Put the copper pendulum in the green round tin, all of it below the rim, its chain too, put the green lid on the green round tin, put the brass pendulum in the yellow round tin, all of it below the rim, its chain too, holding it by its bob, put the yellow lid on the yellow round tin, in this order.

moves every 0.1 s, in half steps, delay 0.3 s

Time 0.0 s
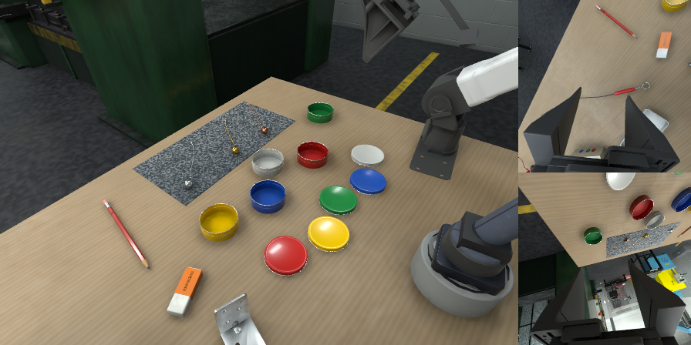C541 R549554391441580515452481414075 L444563275478584549588539473075

hold
R495500504498502499500
R474502512494510491500
R432508526487524480500
R378522533486538470500
R332552525492548467500
R309586497502550471500
R317608469512544477500
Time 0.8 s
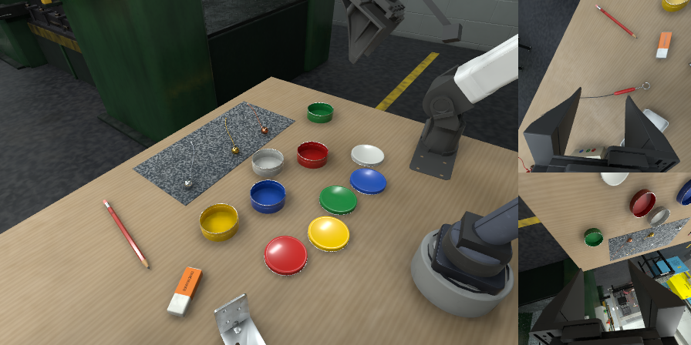C541 R542556393451586515442481421075 L444563275478584550588539473075

R361604454515532483500
R418570461511518493500
R462532479
R483506494503502502500
hold
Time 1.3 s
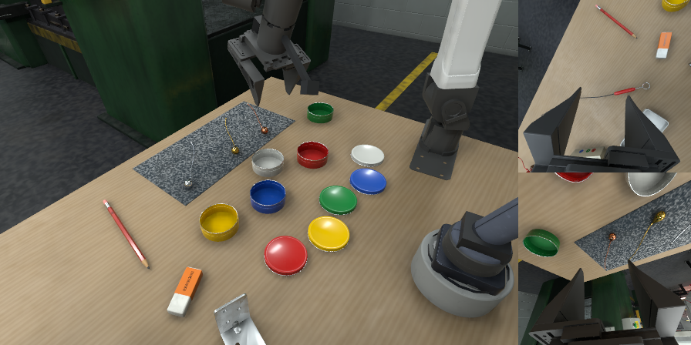C541 R503577390478592532415498447075 L444563275478584549588539473075

R489500503
R491504504502502501491
R495518504
R498534503500504500478
R497552501499504502500
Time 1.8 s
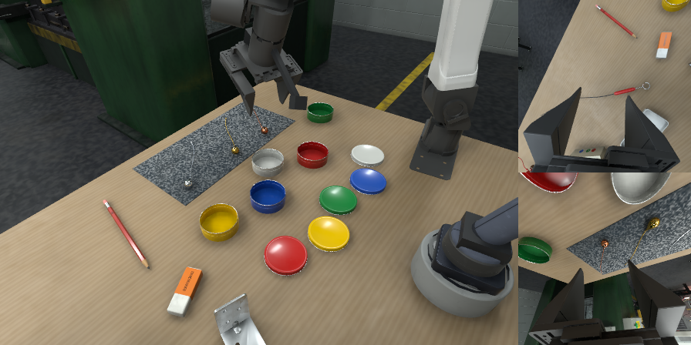C541 R501579388479592533415499448074 L444563275478584550588539473075

R497562498497504501493
R499562497
R501554498
R503542499
R504532498
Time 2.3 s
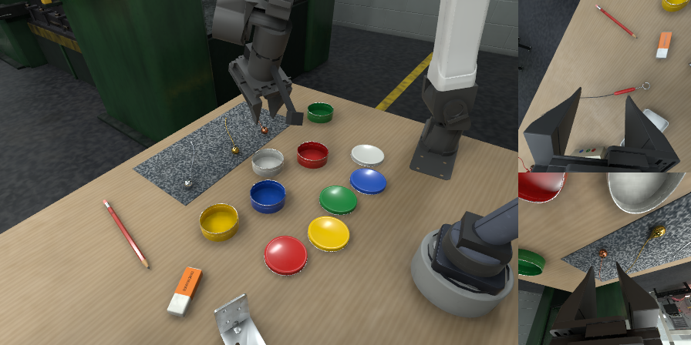C541 R500587389478592533414497449038 L444563275478584550588539473075

R504522498
R503516499498502499500
R503514499498502499462
hold
hold
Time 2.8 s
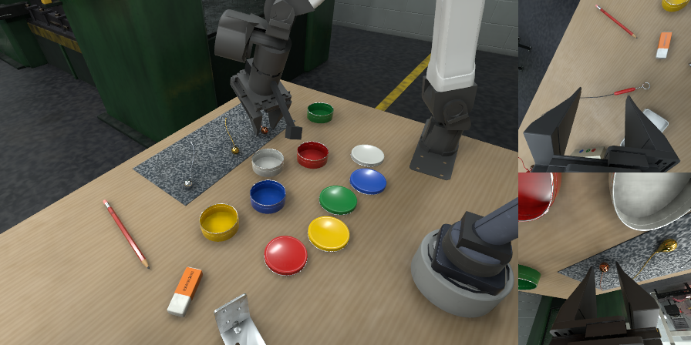C541 R500593389477592533414497449038 L444563275478584550588539473075

hold
R501512498
hold
hold
hold
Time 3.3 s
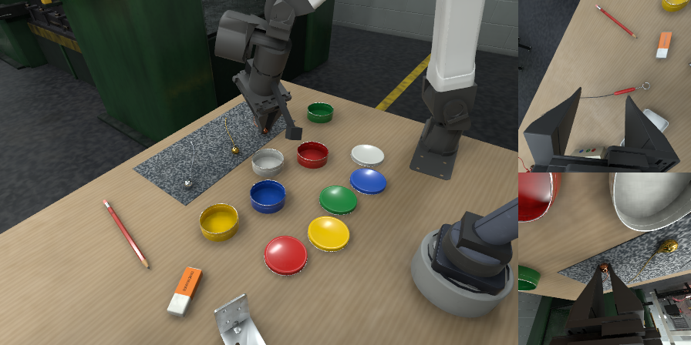C541 R500593389477592533414497449014 L444563275478584550588539473075

hold
hold
hold
hold
hold
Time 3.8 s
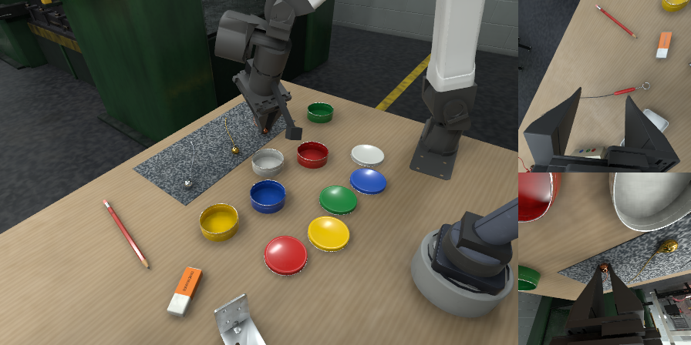C541 R500593389477592533414497449014 L444563275478584550588539473075

hold
hold
hold
hold
R501508498
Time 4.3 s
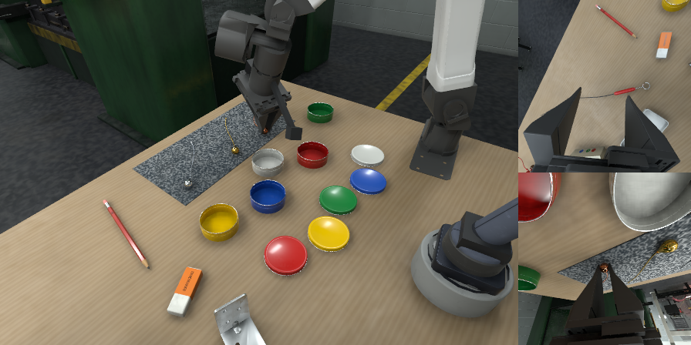C541 R500593389477592533414497449014 L444563275478584550588539473075

R501490498499500502500
R500470500499496502500
R501446503499494502500
R496422502500490504500
R495400504499488509500
R498386503499486509500
R507382507499484506500
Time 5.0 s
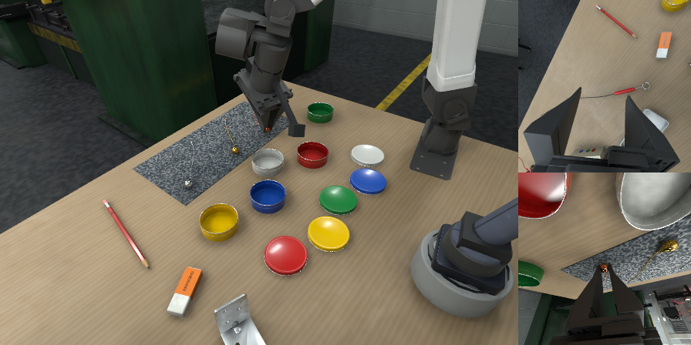C541 R502591389479592532415499447014 L444563275478584549588539473075

R518386509500482504500
R538396514501480503500
R557410519501476503500
R573440522501474503500
R586470520499474502500
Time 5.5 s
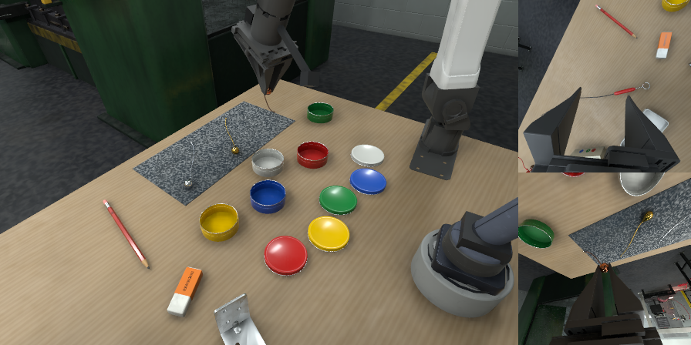C541 R503568390473591530422497438014 L444563275478584550588539473075

R595494521498476499500
R596502524498476499500
R584502524500478500500
R573502519499482502500
R556502511497486501500
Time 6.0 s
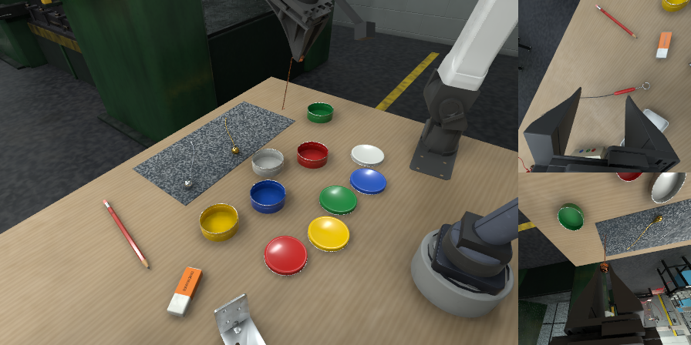C541 R520556396466591524435497424014 L444563275478584550588539473075

R543502506
R525502501498494499500
hold
hold
hold
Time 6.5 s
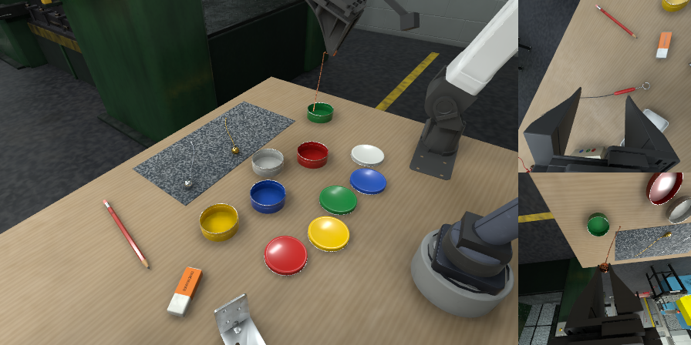C541 R535556401463591520446496416014 L444563275478584549588539473075

R509502494
hold
hold
hold
hold
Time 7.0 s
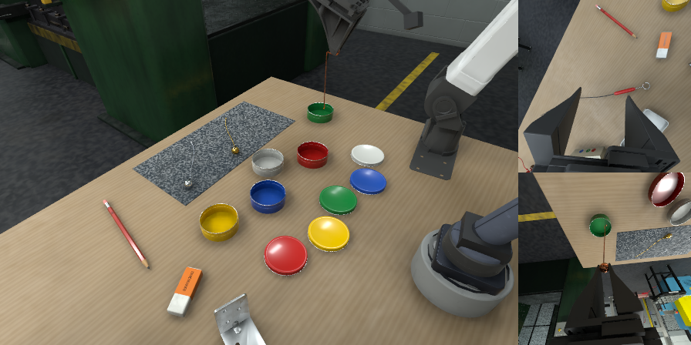C541 R536556401463591520446497416014 L443563275478584549588539473075

hold
hold
hold
hold
hold
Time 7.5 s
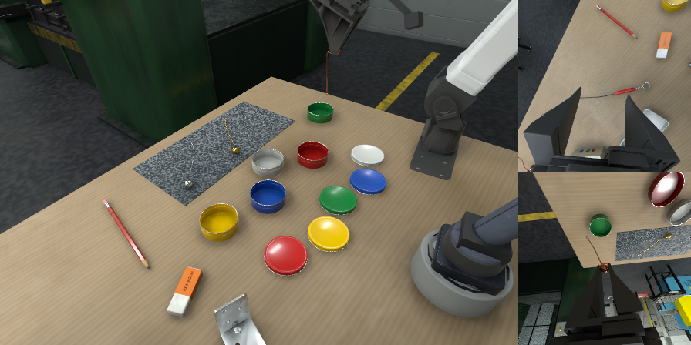C541 R536556401463590520446497416014 L444563275478584550588539473075

hold
hold
hold
hold
hold
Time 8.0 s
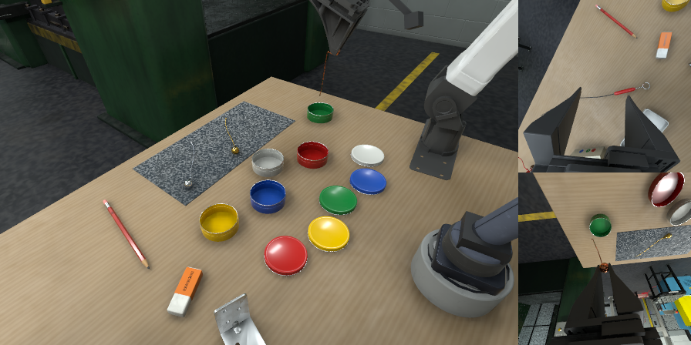C541 R536556401463590520446497416014 L444563275478584550588539473075

hold
hold
hold
hold
hold
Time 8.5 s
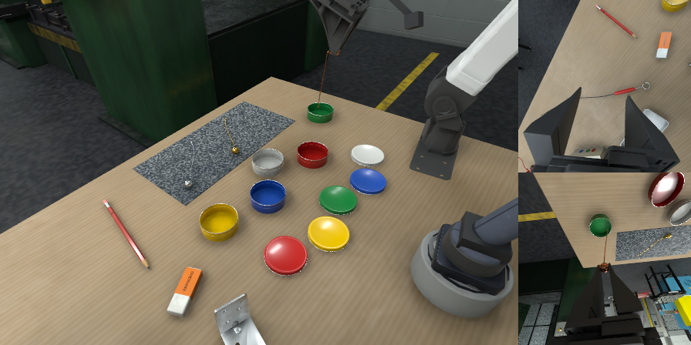C541 R536556401463590520446497416014 L444563275478584550588539473075

hold
hold
hold
hold
hold
